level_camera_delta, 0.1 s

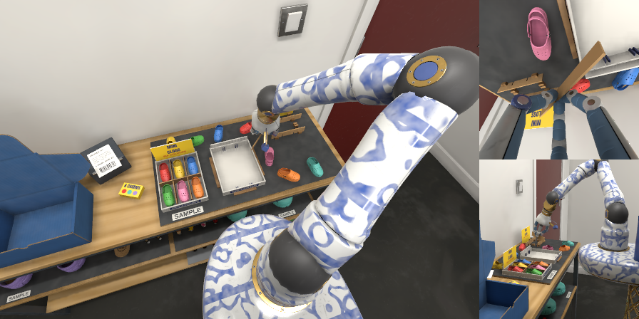R 83 628 552, 2 91 42, -84 -22 50, 0, tips 0 -10 146, 5 3 145, -6 4 146. Base. Head -17 56. Camera 732, 0 83 56, 100 0 0

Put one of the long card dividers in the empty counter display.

R461500463501468495500t500511494i488493492m513492491 B500500500
